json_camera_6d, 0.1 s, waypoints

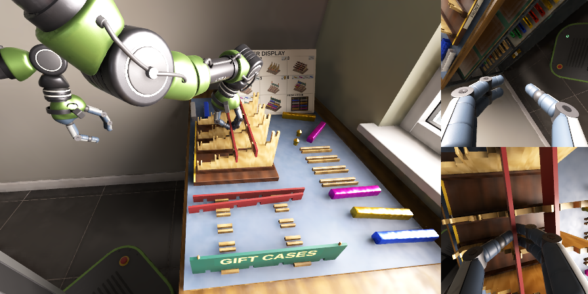R 36 -77 726, 17 63 76, 98 -17 -9, 0, tips 0 -9 144, 12 7 146, -12 7 146. L -397 -48 663, 35 53 77, -56 78 -29, 36, tips 0 27 146, 12 -26 147, -12 -26 147. Base. Camera 523, 1 -77 -64
{"right": {"position": [0.036, -0.077, 0.726], "rotation": [-0.072, -0.762, 0.643, 0.982, -0.166, -0.086], "gripper": 0.000, "thumb": [0.000, -0.009, 0.144], "index": [0.012, 0.007, 0.146], "middle": [-0.012, 0.007, 0.146]}, "left": {"position": [-0.397, -0.048, 0.663], "rotation": [0.751, 0.334, -0.569, -0.562, 0.777, -0.286], "gripper": 0.036, "thumb": [0.000, 0.027, 0.146], "index": [0.012, -0.026, 0.147], "middle": [-0.012, -0.026, 0.147]}, "base": [0.000, 0.000, 0.000]}

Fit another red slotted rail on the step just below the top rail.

{"right": {"position": [0.035, -0.069, 0.731], "rotation": [-0.075, -0.762, 0.643, 0.984, -0.160, -0.074], "gripper": 0.000, "thumb": [0.000, 0.020, 0.126], "index": [0.012, -0.019, 0.131], "middle": [-0.012, -0.020, 0.129]}, "left": {"position": [-0.396, -0.049, 0.664], "rotation": [0.748, 0.343, -0.568, -0.571, 0.769, -0.287], "gripper": 0.036, "thumb": [0.000, 0.027, 0.146], "index": [0.012, -0.026, 0.147], "middle": [-0.012, -0.026, 0.147]}, "base": [0.000, 0.000, 0.000]}
